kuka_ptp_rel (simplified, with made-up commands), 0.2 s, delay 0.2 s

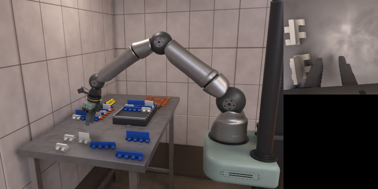R joints 11 46 11 80 -14 39 12, 713 -46 75, 27 -3 -96, -12 -99 0, 28. Torso joints 531. Base. Camera 149 1017 507, 25 -94 -24, -97 -25 -2

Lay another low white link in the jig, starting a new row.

PTP_REL {A1 -3.12, A2 4.48, A3 -0.61, A4 -8.04, A5 -0.06, A6 3.62, A7 1.96}
